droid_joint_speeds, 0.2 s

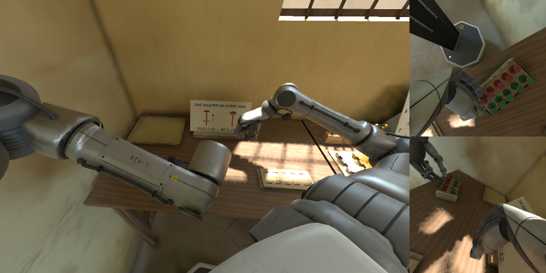R joints -18 73 24 125 99 -71 -21, 419 -468 918, -8 8 -99, 72 70 0, 5, tips 17 36 122, 19 66 124, 7 47 80, -11 44 71. L joints 104 6 -92 125 69 -72 -65, 370 -206 916, 69 -40 -60, 52 -31 80, 18, tips 16 -34 134, 26 -68 135, 7 -68 136, -11 -44 71. Torso joints 680. Base. Head -34 43. Camera 122 -51 1384, 60 -41 -68, -57 -82 0

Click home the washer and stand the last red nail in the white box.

[0.00, 0.00, 0.00, 0.00, 0.00, 0.00, 0.00, 0.95, 0.000, 0.000, 0.000, 0.000, 0.000, 0.000, 0.000, 0.000, 0.000, 0.000, 0.000, 0.000, 0.13, 0.08, 0.18, 0.12, 0.19, -0.07, 0.02, 0.83, 0.000, 0.000, 0.000, 0.000, 0.000, 0.000, 0.000, 0.000, 0.000, 0.000, 0.000, 0.000, 0.000, 0.000, 0.000, 0.00, 0.00, 0.00]
